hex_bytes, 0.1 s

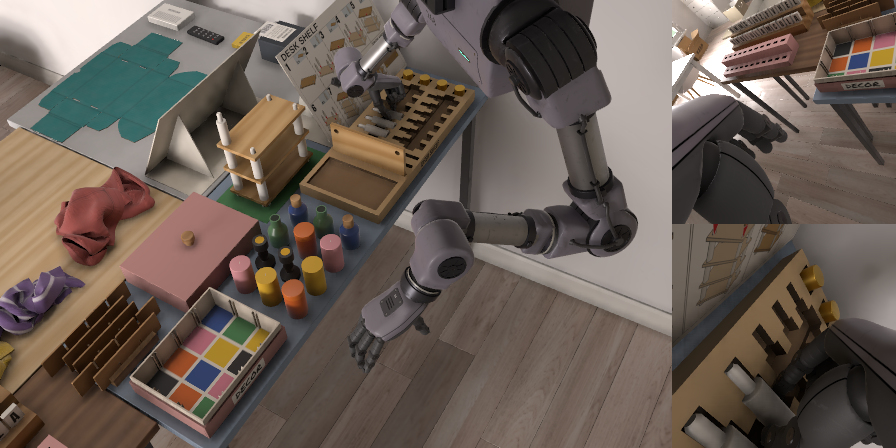R 30 1337 1596, 28 90 -33, 58 11 81, 9, tips 15 29 124, 22 63 126, 5 44 74, -11 40 66, -27 38 59. L -7 1055 671, 8 100 -5, 97 -7 23, 96, tips 15 12 123, 26 -105 124, 5 -106 125, -16 -106 122, -40 -102 103. Base. Camera 1377, -7 75 66, 100 9 0

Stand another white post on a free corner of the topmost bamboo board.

800800800800800800FFF7FF8217EF7FF7DE7EF8008008008008008008008007ED800800800800800800000800800800800800800800800800800800800800800800800800800
